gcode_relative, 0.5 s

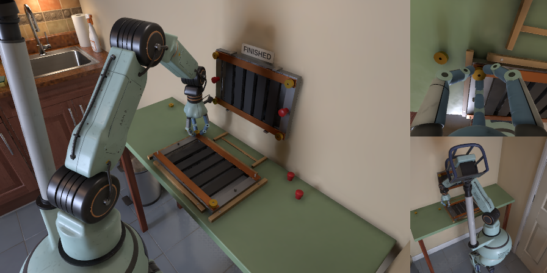R 463 220 45, 1 -1 -100, -36 -93 1, 20, tips 0 -17 146, 16 8 146, -15 11 146. Base. Camera -67 -503 677, 50 63 -59, 78 -63 -2

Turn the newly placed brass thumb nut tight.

G91 G1 X0.5 Y-0.1 Z-0.8 A0.1 B0.2 C2.0 S5.2
M100 (thumb) 0.0 -1.9 0.7
M100 (index) 5.0 0.8 2.5
M100 (middle) -3.9 2.3 2.0
